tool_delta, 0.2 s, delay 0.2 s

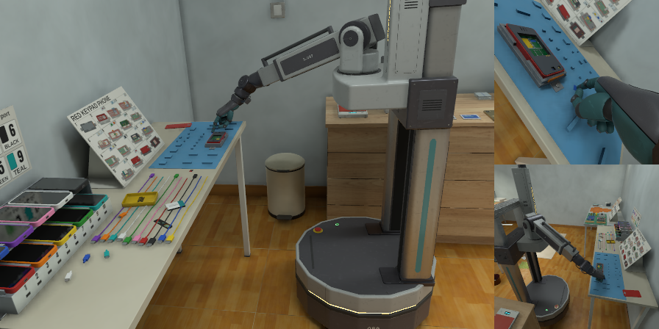R -142 619 1824, -4 100 0, -98 -4 -17, 0, tips 33 78 94, 29 111 115, 5 29 74, -8 26 68, -19 29 64. Base. Camera 1405, -3 40 91, 100 7 0

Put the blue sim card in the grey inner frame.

R489482499500501466500t500501500i500500500m500500500r500500500l501500500 B500500500
